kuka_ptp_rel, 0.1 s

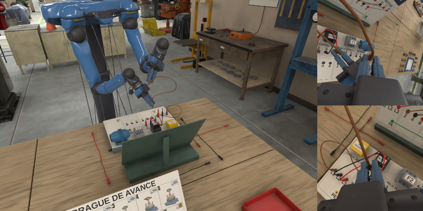R joints -14 9 116 3 -85 -7, 583 -78 222, 62 21 -76, 36 -93 4, 10. L joints -19 41 97 37 -108 29, 590 -93 384, 15 -65 -74, -25 -75 61, 10. Torso joints 786. Base. Camera 1349 -820 846, -59 62 -51, 73 68 -2

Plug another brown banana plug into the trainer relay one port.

R: PTP_REL {A1 1.42, A2 0.63, A3 -0.01, A4 1.91, A5 -3.55, A6 -0.10}
R: GRIP(0.3)
L: PTP_REL {A1 -0.37, A2 -1.00, A3 -1.99, A4 -3.82, A5 -0.52, A6 -7.21}
L: GRIP(0.0)
